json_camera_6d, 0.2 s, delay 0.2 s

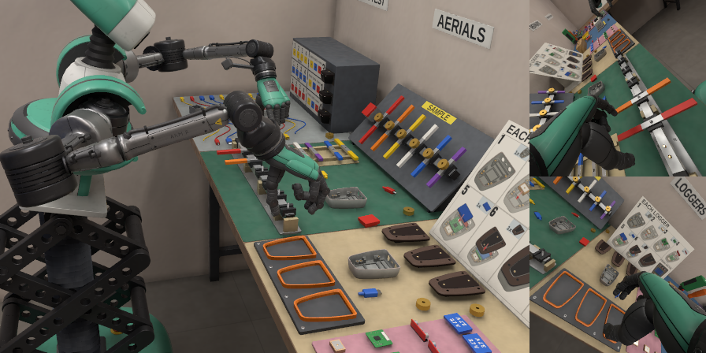R 52 55 1063, -4 91 42, 95 -10 29, 51, tips 16 14 124, 24 79 125, 6 80 125, -10 40 66, -21 39 60. L 7 -127 1609, -3 89 45, -39 -42 82, 50, tips 15 -3 125, 15 -93 126, 6 -43 74, -10 -40 66, -22 -39 60. Base. Camera 670, 4 -91 -42
{"right": {"position": [0.052, 0.055, 1.063], "rotation": [-0.304, -0.411, 0.859, 0.952, -0.097, 0.290], "gripper": 0.051, "thumb": [0.016, 0.014, 0.124], "index": [0.024, 0.079, 0.125], "middle": [0.006, 0.080, 0.125], "ring": [-0.010, 0.040, 0.066], "little": [-0.021, 0.039, 0.060]}, "left": {"position": [0.007, -0.127, 1.609], "rotation": [-0.923, 0.151, -0.355, -0.385, -0.424, 0.820], "gripper": 0.050, "thumb": [0.015, -0.003, 0.125], "index": [0.015, -0.093, 0.126], "middle": [0.006, -0.043, 0.074], "ring": [-0.010, -0.040, 0.066], "little": [-0.022, -0.039, 0.060]}, "base": [0.000, 0.000, 0.000]}

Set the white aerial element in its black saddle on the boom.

{"right": {"position": [0.052, 0.055, 1.063], "rotation": [-0.304, -0.411, 0.859, 0.952, -0.097, 0.290], "gripper": 0.051, "thumb": [0.016, 0.014, 0.124], "index": [0.024, 0.079, 0.125], "middle": [0.006, 0.080, 0.125], "ring": [-0.010, 0.040, 0.066], "little": [-0.022, 0.039, 0.059]}, "left": {"position": [0.047, -0.137, 1.642], "rotation": [-0.593, 0.339, -0.730, -0.804, -0.290, 0.518], "gripper": 0.025, "thumb": [0.015, -0.020, 0.125], "index": [0.015, -0.074, 0.126], "middle": [0.006, -0.043, 0.074], "ring": [-0.010, -0.041, 0.066], "little": [-0.021, -0.039, 0.060]}, "base": [0.000, 0.000, 0.000]}
